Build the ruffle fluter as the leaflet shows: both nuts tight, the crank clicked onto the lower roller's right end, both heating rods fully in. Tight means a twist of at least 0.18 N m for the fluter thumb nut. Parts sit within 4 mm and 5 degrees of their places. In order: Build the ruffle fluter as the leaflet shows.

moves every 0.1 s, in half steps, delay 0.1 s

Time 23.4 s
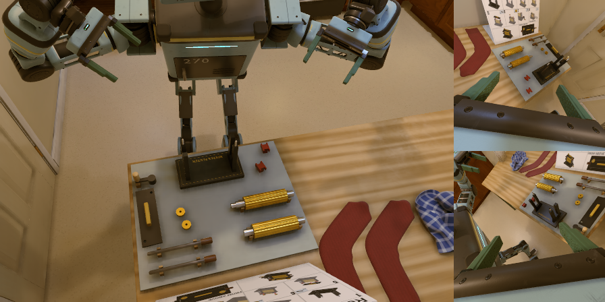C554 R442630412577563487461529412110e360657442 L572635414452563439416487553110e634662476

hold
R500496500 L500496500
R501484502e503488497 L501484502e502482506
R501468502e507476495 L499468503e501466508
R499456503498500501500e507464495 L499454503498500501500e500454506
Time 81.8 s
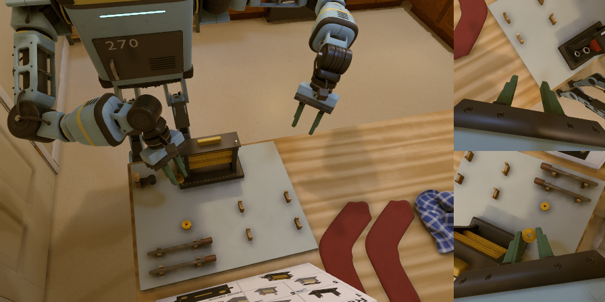C554 R475686360534590472435500424025e384657382 L565678400478591465415499552044e581620496

R503448585503486501500
R503468585502486499500
R501484579500488500500e516510509
R500496560500492500500
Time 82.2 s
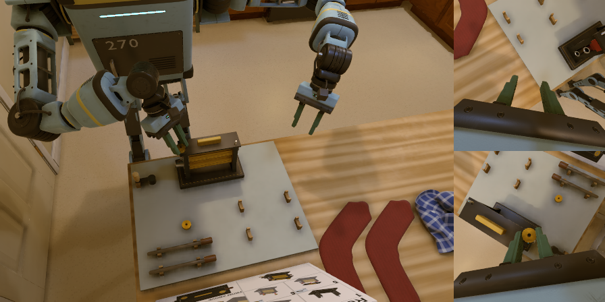C554 R476674377536590476444501417025e386655381 L565678400478591465415499552044e581620496

R503500542
R502500521501498502500
hold
hold
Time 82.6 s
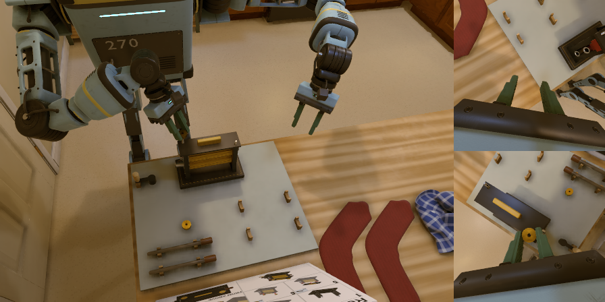C554 R476674387537590477447500415025e389656382 L565678400478591465415499552044e581620496

R500500500
hold
R499506498501500497500
R499512496
R499514496499498498500
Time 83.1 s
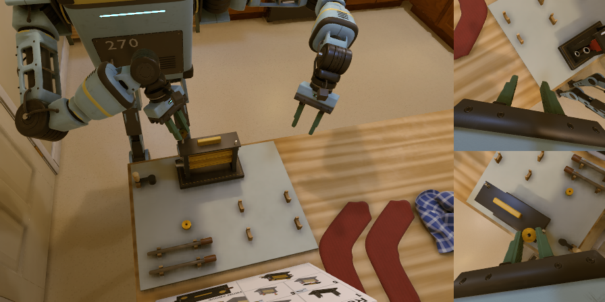C554 R476674387537590478447501415025e389657382 L565678400478591465415499552044e581620496

R499512498499498498500
R500510500
R500510500
R500510500
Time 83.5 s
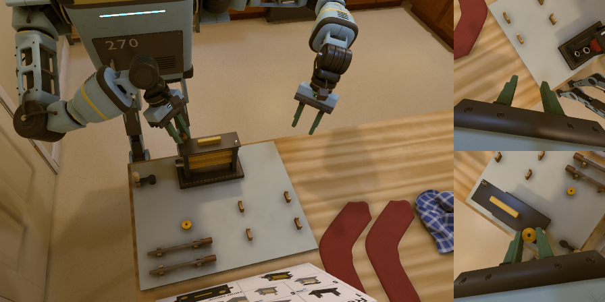C554 R476677386539590478448501415025e387658383 L565678400478591465415499552044e581620496

R500510500
R500510500
R500510500
R500508500
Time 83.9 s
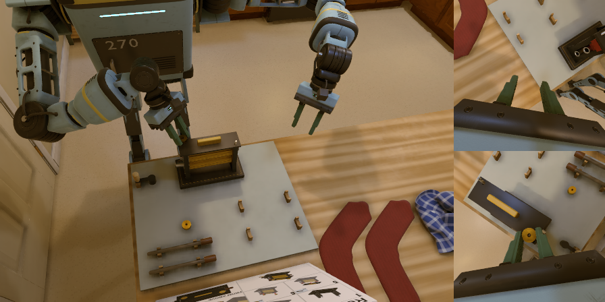C554 R476679386538590478448501415025e386659384 L565678400478591465415499552044e581620496

hold
hold
R500500500
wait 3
R500500500500500500512
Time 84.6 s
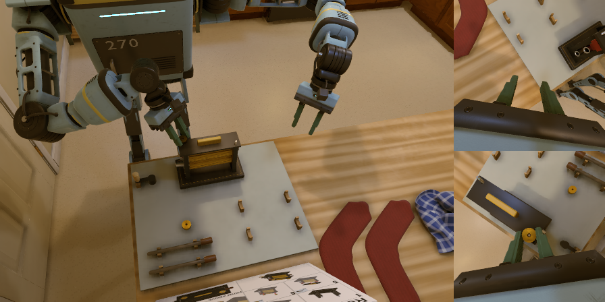C554 R476680386538590478448501415025e386660384 L565678400478591465415499552044e581620495

hold
hold
hold
R500500500503500503500
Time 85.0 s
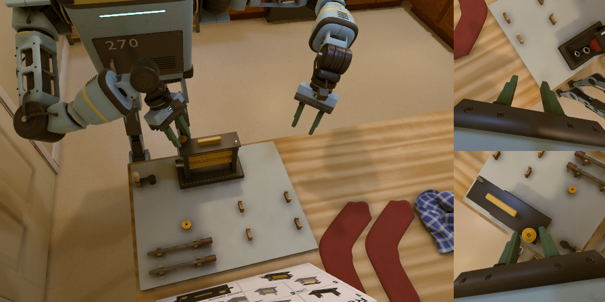C554 R476680386538590478448501415037e386659384 L565678400478591465415499552044e581620496

R500504500507500512500
R500506500512500521500
R501506502516500526500e536462488
R500504500518500530500e538446483
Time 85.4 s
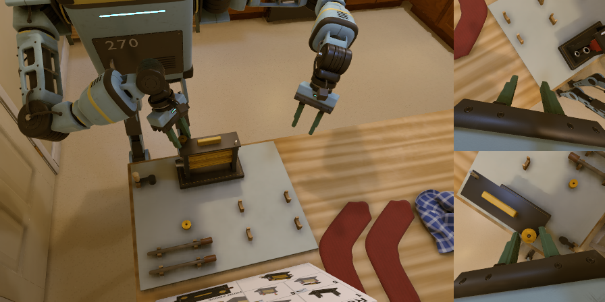C554 R476681386529595485448502415037e390658383 L565678400478591465415499552044e581620496

R497502499517500532500e539444485
R496502501518500530500e537448490
R498500501516500526500e531452492
R500500500510484520500e522446489
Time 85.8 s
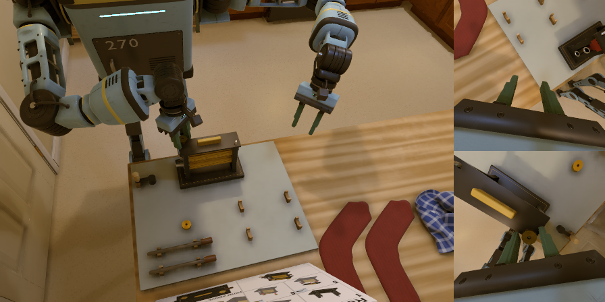C554 R476681387507600498448502415037e398646380 L565678400478591465415499552044e581620495

R500502500504444509500e508448488
R499500498501412502500
R497500499500398500500
R498500501499396498500
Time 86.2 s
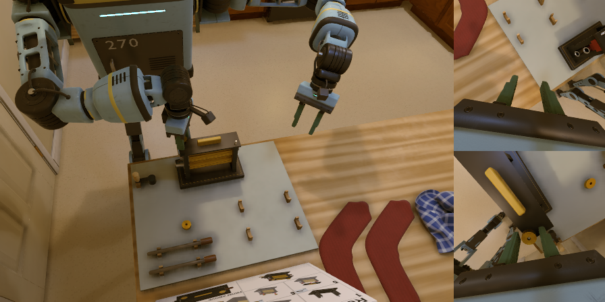C554 R476681387501600502492502400037e400636378 L565678400478591465415499552044e581620496

R500498500499396498500
R500500500500396500500
R500502500500396500500
R500500500499398498500
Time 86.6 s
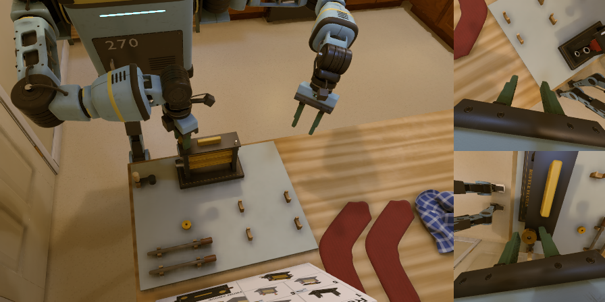C554 R476681387501600502565501424037e400633377 L565678400478591465415499552044e581620495

R500500500499398498500
R500500500500396500500
R500500500500396500500
R500500500500396500500
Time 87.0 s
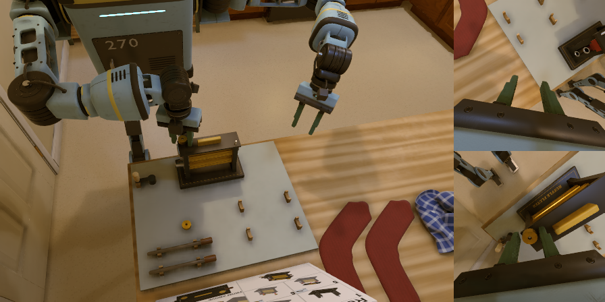C554 R476681387501600502600499492037e400631377 L565678400478591465415499552044e581620495

R500500500500398500500
R500500500500398500500
R500500500499396498500
R500500500499396498500
